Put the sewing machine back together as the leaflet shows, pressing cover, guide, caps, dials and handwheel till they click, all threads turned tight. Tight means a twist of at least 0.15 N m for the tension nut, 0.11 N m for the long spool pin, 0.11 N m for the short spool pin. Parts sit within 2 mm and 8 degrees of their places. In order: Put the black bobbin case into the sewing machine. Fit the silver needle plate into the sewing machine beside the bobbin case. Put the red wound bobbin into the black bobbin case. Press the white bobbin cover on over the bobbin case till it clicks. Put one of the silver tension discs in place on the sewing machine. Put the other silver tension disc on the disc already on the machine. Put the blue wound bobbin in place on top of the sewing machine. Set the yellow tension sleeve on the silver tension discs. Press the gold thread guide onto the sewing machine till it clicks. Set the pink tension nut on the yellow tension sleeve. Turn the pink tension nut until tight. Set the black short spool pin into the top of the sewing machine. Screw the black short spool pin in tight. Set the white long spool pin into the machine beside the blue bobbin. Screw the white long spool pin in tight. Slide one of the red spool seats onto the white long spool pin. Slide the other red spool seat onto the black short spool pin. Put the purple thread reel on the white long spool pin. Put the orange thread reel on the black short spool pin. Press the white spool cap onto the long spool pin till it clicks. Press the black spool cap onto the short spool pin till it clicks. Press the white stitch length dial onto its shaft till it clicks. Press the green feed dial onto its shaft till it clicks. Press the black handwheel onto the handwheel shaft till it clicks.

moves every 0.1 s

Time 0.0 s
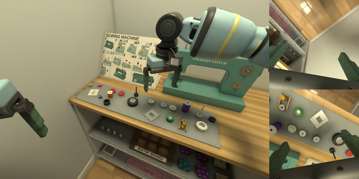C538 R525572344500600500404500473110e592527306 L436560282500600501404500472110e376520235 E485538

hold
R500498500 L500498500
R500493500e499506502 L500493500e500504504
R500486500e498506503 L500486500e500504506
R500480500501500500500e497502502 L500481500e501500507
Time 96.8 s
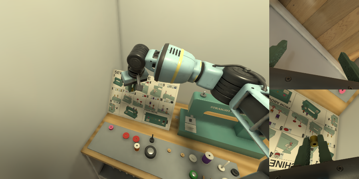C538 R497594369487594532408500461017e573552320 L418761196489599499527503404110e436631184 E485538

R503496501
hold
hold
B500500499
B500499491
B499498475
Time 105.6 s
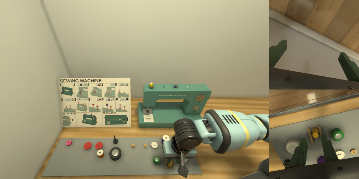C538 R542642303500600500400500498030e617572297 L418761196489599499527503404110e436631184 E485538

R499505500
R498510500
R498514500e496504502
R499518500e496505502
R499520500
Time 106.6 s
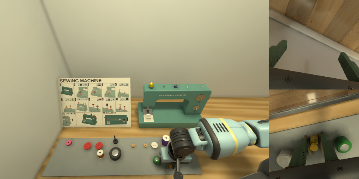C538 R541655303500600500400500498030e614577297 L419761196489599499527503404110e436631184 E485538

hold
hold
R500500499500500500478
hold
R500500500
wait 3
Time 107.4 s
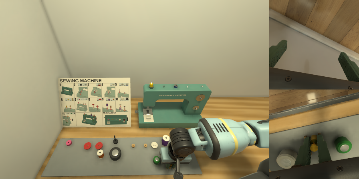C538 R541655303500600500400500498014e614577297 L418761196489599499527503404110e436631184 E485538

R500497500
R500493501
R500486504
R500480510
R500474521
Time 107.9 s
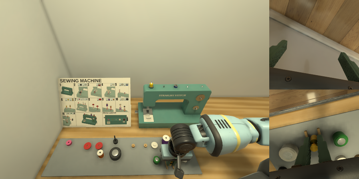C538 R541649305500600500400500498014e615575298 L418761196489599499527503404110e436631184 E485538

R500470530
R500466536
R500465538e496481509
R499464539e494481510
R499465539e493483510
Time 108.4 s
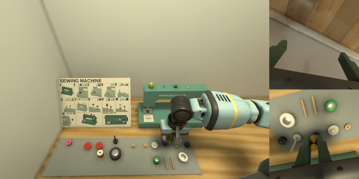C538 R541632324500600500400500498014e614566302 L418761196489599499527503404110e436631184 E485538

R500465539
R500465539
R500464539
R500465538
R500465539
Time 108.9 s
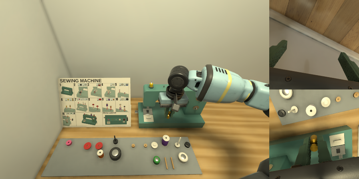C538 R540613344500600499400500498014e608558307 L419761196489599499527503404110e436631184 E485538

R499464539
R499464539
R500464539e477481512
R500465539e475480512
R500466538e472481512
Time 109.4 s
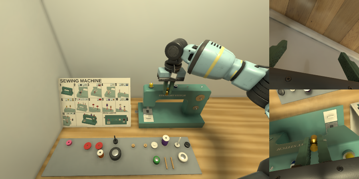C538 R540593366500600499400500498014e596549314 L418761197489599500527503404110e436631184 E485538

R500473533e473485510
R500478528e476486507
R500491520
R500500512
R500506505
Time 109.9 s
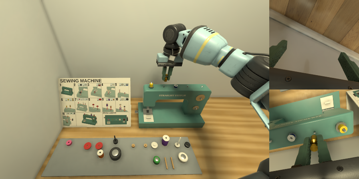C538 R540585378500600499400500498014e585544317 L419761196489599499527503404110e436631184 E485538

R500506502
R500504500
hold
hold
hold
R500504500
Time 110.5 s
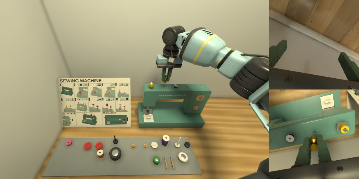C538 R540587379500600500400500498014e585545318 L418761196489599499527503404110e436631184 E485538

R500508500
R499512500
R499513500
R500512500
R500509500
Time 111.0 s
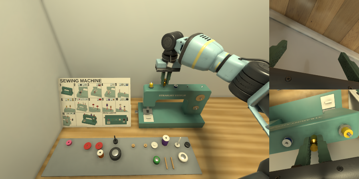C538 R540593379500600500400500498014e585548317 L419761196489599499527503404110e436631184 E485538

R500508500
R500509500
R500511500
R500512500
R500516500
